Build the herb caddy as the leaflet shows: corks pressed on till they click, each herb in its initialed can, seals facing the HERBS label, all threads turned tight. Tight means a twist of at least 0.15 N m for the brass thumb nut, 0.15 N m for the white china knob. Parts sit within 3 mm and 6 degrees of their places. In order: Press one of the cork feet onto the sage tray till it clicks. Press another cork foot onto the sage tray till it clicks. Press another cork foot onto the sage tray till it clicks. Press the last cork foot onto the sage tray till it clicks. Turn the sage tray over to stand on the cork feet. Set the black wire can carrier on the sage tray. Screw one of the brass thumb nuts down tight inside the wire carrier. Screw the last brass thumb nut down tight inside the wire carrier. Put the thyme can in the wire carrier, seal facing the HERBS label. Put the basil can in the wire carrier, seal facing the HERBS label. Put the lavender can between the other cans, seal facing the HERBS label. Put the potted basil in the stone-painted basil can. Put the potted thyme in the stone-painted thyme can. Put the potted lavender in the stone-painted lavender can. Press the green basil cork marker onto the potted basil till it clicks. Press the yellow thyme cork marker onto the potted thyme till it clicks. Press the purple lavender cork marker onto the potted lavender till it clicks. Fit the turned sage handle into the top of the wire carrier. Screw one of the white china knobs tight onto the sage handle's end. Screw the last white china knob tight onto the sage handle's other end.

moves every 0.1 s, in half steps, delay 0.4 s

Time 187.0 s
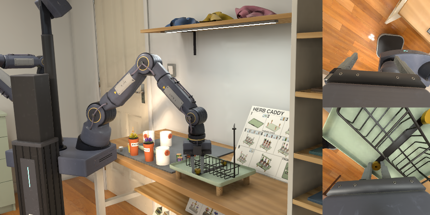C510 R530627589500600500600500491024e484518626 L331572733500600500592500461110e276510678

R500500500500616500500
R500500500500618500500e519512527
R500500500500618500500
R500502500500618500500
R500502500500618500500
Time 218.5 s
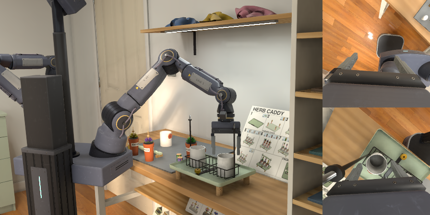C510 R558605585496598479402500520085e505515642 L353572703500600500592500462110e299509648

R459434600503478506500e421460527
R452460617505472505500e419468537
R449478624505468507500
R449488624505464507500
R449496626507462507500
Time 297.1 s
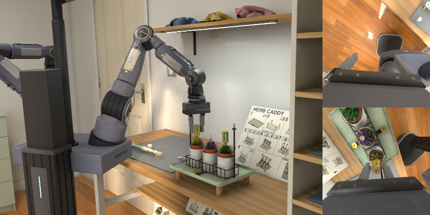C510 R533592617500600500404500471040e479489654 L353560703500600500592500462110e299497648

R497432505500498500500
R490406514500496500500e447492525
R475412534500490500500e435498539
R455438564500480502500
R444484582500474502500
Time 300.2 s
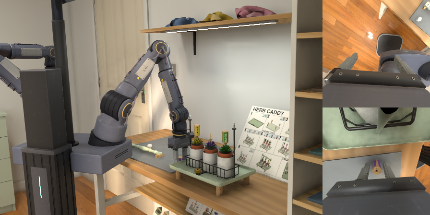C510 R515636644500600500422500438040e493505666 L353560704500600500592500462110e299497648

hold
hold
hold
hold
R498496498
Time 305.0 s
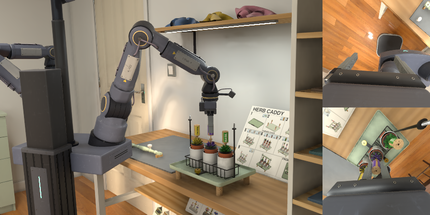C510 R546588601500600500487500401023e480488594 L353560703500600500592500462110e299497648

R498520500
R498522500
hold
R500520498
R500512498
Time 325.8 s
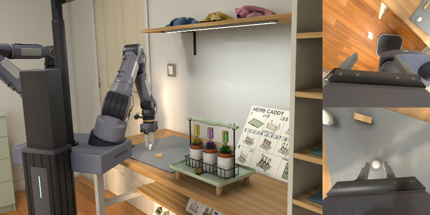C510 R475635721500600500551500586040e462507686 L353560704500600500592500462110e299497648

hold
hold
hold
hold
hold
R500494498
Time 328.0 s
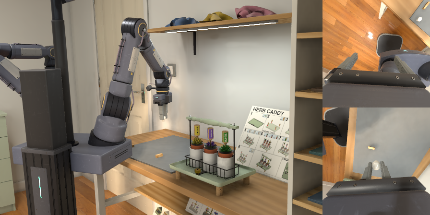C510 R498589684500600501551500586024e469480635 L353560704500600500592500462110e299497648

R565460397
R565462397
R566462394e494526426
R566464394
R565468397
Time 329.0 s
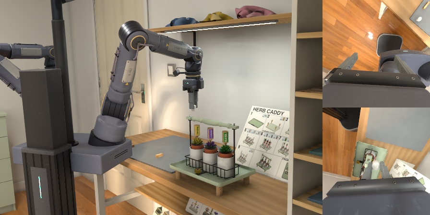C510 R532567629499600501551500586024e472489584 L353560703500600500592500462110e299497648

R567480396
R565482397
R563486397
R556494408
R541510437
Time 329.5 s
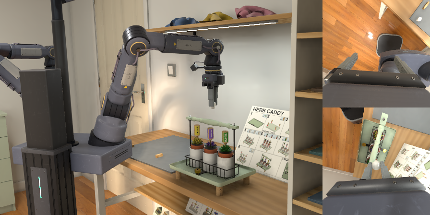C510 R550561600499600501551500586024e475494578 L353560703500600500592500462110e299497648

R523522466
R508514487
hold
R500498500
hold
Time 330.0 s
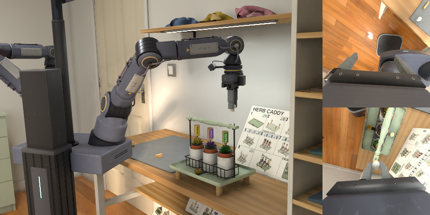C510 R564561577499600501551500586024e486505571 L353560703500600500592500462110e299497648

hold
R498498502
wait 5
R496498503
hold
R496498503
hold
hold
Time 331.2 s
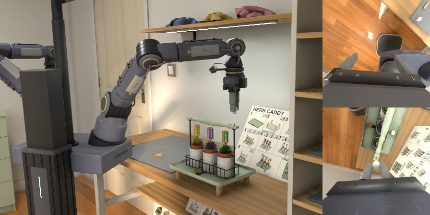C510 R565562576500600500551500586024e487506570 L353560703500600500592500462110e299497648

R500508500
R500520500
R498528500
R498526500
R498524500
R498522502
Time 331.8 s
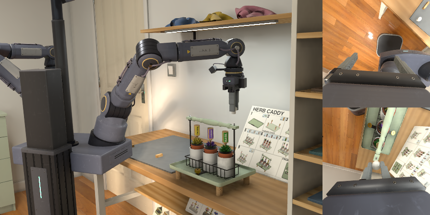C510 R565563577500600500551500586024e487506570 L353560703500600500592500462110e299497648

R500518500
R500514500
R498512500
R498510502
hold
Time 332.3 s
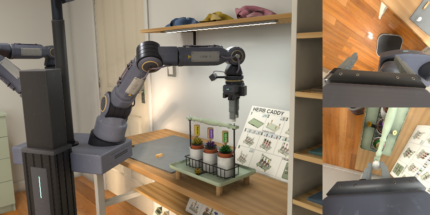C510 R565570577500600500551500586024e487508568 L353560703500600500592500462110e299497648

R498504502
hold
hold
R498504502500524500500
R496504503500552500500
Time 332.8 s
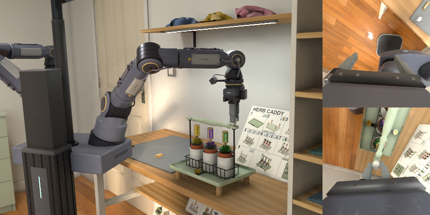C510 R565573576500600500551500586024e488509568 L353560703500600500592500462110e299497648

R496504503502580502500
R496504503502604502500
R496504503500614500500e500476526
R496504503500616500500
R496504503500618500500
R496504503502616500500e502480526
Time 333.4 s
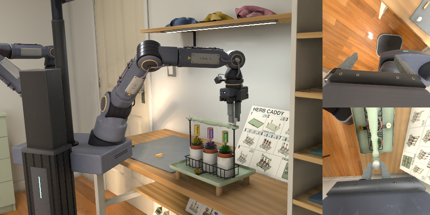C510 R565573576500600500584500555024e487508569 L353560703500600500592500462110e299497648

R498504502502618500500
R499504504500614500500
R499504504500616500500
R499504504500618500500e506484527
R499504504500616500500
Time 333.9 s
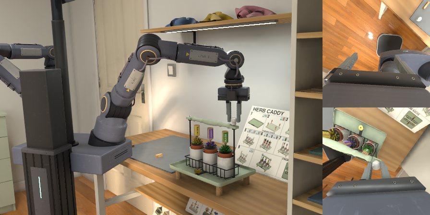C510 R565573576501600500587500451024e487502576 L353560703500600500592500462110e299497648

R498504502500614500500
R498504502500616500500e503500504
R498504502500618500500
R500504502502618500500e503504495
R500504502502616500500
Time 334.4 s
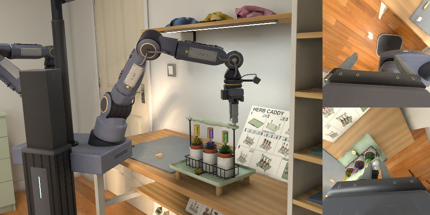C510 R565573577501600500498500400024e488497583 L353560703500600500592500462110e299497648

R500504502500616500500e501504494
R500504502500618500500
R500504502502616500500e501504496
R500504502502618500500
R500504502500616500500e501502496
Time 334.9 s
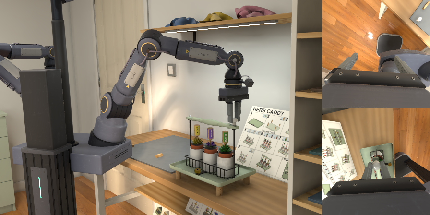C510 R565573577500600499410500456024e489497584 L353560703500600500592500462110e299497648

R498504500500618500500
R498504500500616500500e500502498
R498504500500614500500
R498504500500594500500
R498504500500566500500
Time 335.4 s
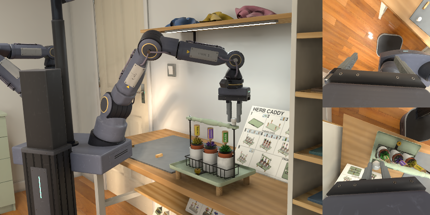C510 R565573577499600499419500559024e489498583 L353560703500600500592500462110e299497648

R498504502500538500500
hold
hold
R498504502500500500511
hold
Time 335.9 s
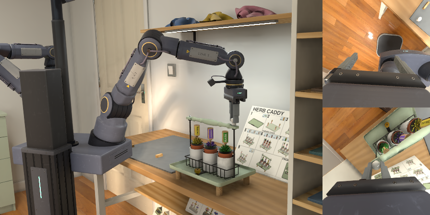C510 R565573577500600500488500599024e489497585 L353560703500600500592500462110e299497648

hold
hold
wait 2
R498498500500496500500
R498498500500470500500
R498498500500438500500
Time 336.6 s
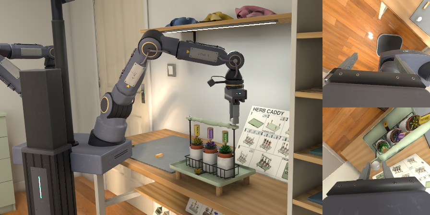C510 R565574577500600500491500600035e489497585 L353560703500600500592500462110e299497648

R498498500500412500500
R498498500500392500500
R498498500500386500500
R498498500500384500500e497508482
R498496500500380500500
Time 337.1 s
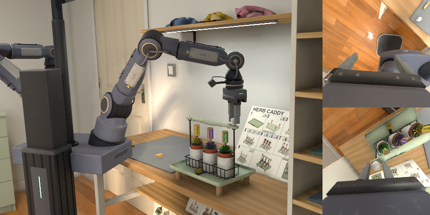C510 R565574577500600500468500595035e489498584 L353560703500600500592500462110e299497648

R498498500500382500500
R498498500500382500500
R498498500500380500500
R498498502500384500500
R500500500500384500500
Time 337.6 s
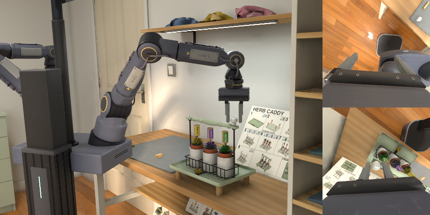C510 R565573577500600499402500518035e488500578 L353560703500600500592500462110e299497648

R500498500500384500500
R498498500500382500500
R498500500500384500500
R498500502500382500500
R498498502500382500500
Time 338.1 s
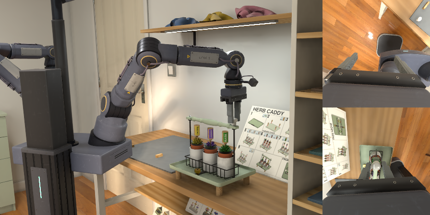C510 R565573577500600500440500420035e487506571 L353560703500600500592500462110e299497648

R498498502500382500500
R498500500500380500500
R500500502498380500500
R500498502500382498500
R498498502500384500500
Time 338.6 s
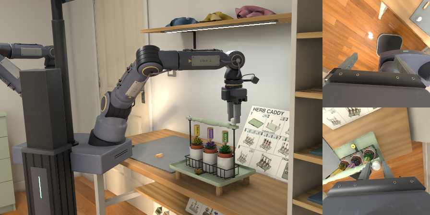C510 R565573577500600501544500410035e487512565 L353560703500600500592500462110e299497648

R498498498500384500500
R498500500500386500500
R498500502500402498500
R498498502500424498500
R498498500500454500500
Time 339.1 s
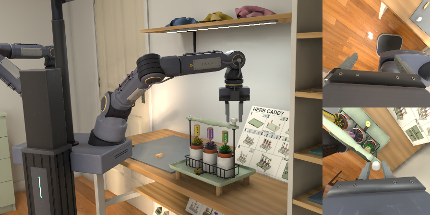C510 R565573577500600501600500501035e489519560 L353560703500600500592500462110e299497648

hold
hold
hold
R498498502500500500465
hold
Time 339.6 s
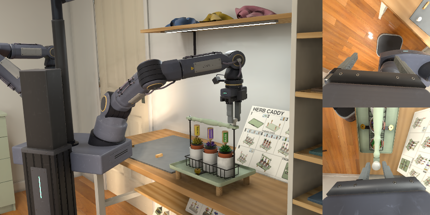C510 R565573577500600501569500572035e489524558 L353560703500600500592500462110e299497648

hold
hold
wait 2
R500498500500516500500
R500498500500546500500
R500498500498576500500e497492505
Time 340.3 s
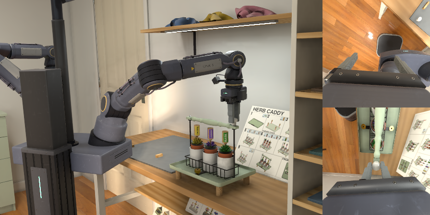C510 R565573577500600501569500573024e490524558 L353560703500600500592500462110e299497648

R500498500498600500500
R498498500500614500500
R498498500500618500500
R498498500498616500500
R498498500500620500500
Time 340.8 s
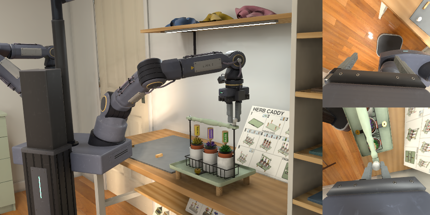C510 R565573577500600501592500539024e489522559 L353560703500600500592500462110e299497648

R498498500500618500500
R498498500500618500500
R498498500500618502500
R498500500500620502500
R498500500500618500500
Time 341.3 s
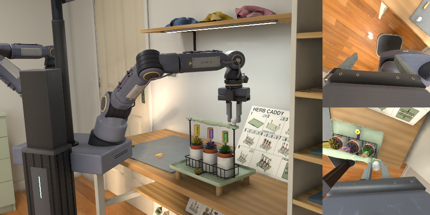C510 R565573577501600500576500436024e488515563 L353560703500600500592500462110e299497648

R496500501500620500500
R496500503500616500500
R496500503500618500500
R496500503500618500500
R498500502500616500500
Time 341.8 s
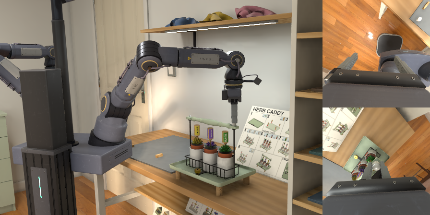C510 R565573576501600500476500403024e487508569 L353560703500600500592500462110e299497648

R498500502502616500500
R498500502500618500500
R498500502500618500500
R498500502500618500500
R498500502500618500500
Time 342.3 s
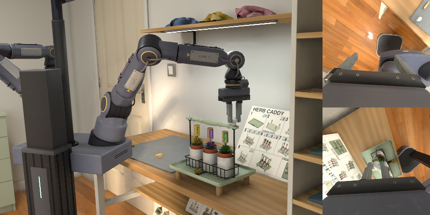C510 R565573576500600499403500478024e488502575 L353560703500600500592500462110e299497648

R498500502500616500500
R498500502500606500500
R498500502500588500500
R498500502500560500500
R500500502500528500500
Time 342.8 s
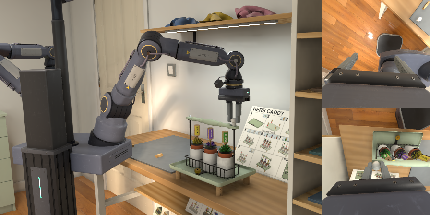C510 R565573576500600500437500578024e489499581 L353560703500600500592500462110e299497648

hold
hold
R500500502500498500511
hold
hold
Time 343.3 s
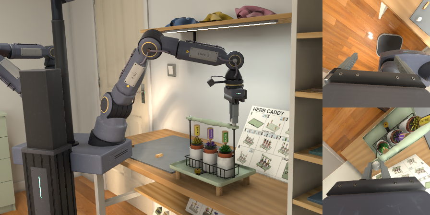C510 R565573577500600500490500599024e489497585 L353560703500600500592500462110e299497648

hold
R498498500
hold
R498498498500496500500
R498498500500468500500
R498498500500438500500
R498500500500410500500
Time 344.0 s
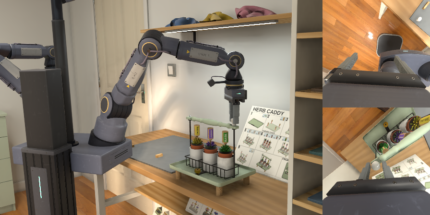C510 R565573577499600500489500599035e489497584 L353560703500600500592500462110e299497648

R500500500500392500500e497508484
R500498500500382500500
R498498500500384500500
R498498500500382500500
R498500500500380500500
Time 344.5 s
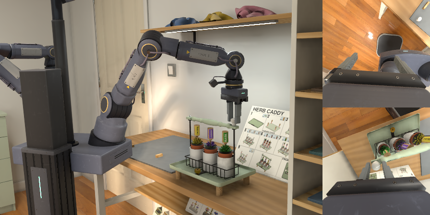C510 R565573577499600500450500586035e489498582 L353560703500600500592500462110e299497648

R498498500500382500500
R498498500500382500500
R500498502500382500500
R498500500500382500500
R498500500500382500500
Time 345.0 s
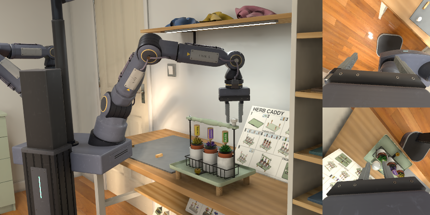C510 R565573577500600499400500494035e488502576 L353560703500600500592500462110e299497648

R498500500500382500500
R498498502500384500500
R500498502500382500500
R500498500500384500500
R498500502500382500500
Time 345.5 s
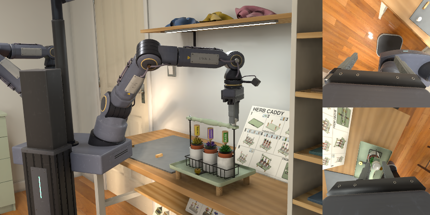C510 R565573577501600500461500408035e487507569 L353560703500600500592500462110e299497648

R498500502500382500500
R498500502498382500500
R498498500498384500500
R498498500500382500500
R500498500500382500500
